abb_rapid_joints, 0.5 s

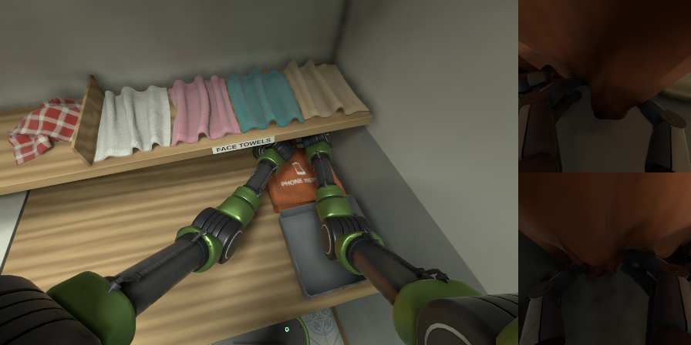R joints -3 31 62 -33 -53 -78, 805 -193 67, 58 27 -76, -33 94 9, 51, tips 0 -33 146, 12 37 146, -12 31 147. L joints -29 37 52 -41 -74 -34, 760 -50 70, 68 -23 -70, 1 95 -31, 65, tips 0 41 146, 12 -41 147, -12 -41 146. Torso joints 628. Base. Head 0 54. Camera 108 -1 823, 58 0 -82, 0 -100 0
T_ROB_R: MoveAbsJ [-3.5,31.1,61.5,-33.0,-52.9,-78.4], vmax, fine, tool0;
T_ROB_R: g_MoveTo 50.6;
T_ROB_R: Set_thumb [0.0,-33.4,145.6];
T_ROB_R: Set_index [11.5,37.3,145.9];
T_ROB_R: Set_middle [-11.5,31.2,146.6];
T_ROB_L: MoveAbsJ [-28.6,36.9,52.0,-41.2,-74.2,-33.8], vmax, fine, tool0;
T_ROB_L: g_MoveTo 65.0;
T_ROB_L: Set_thumb [0.0,41.5,145.5];
T_ROB_L: Set_index [11.5,-40.8,146.7];
T_ROB_L: Set_middle [-11.5,-40.5,146.4];
Set_torso [627.6];
Set_base [0.0,0.0,0.0];
Set_head [0.0,54.5];

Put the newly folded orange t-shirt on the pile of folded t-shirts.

T_ROB_R: MoveAbsJ [-3.7,31.2,61.3,-34.7,-52.9,-77.0], vmax, fine, tool0;
T_ROB_R: g_MoveTo 16.7;
T_ROB_R: Set_thumb [0.0,-13.3,141.3];
T_ROB_R: Set_index [11.5,20.0,144.2];
T_ROB_R: Set_middle [-11.5,15.3,144.0];
T_ROB_L: MoveAbsJ [-28.6,35.8,53.8,-43.0,-75.5,-33.8], vmax, fine, tool0;
T_ROB_L: g_MoveTo 63.8;
T_ROB_L: Set_thumb [0.0,41.9,145.4];
T_ROB_L: Set_index [11.5,-40.2,146.8];
T_ROB_L: Set_middle [-11.5,-40.0,146.6];
Set_base [-0.1,0.0,0.0];
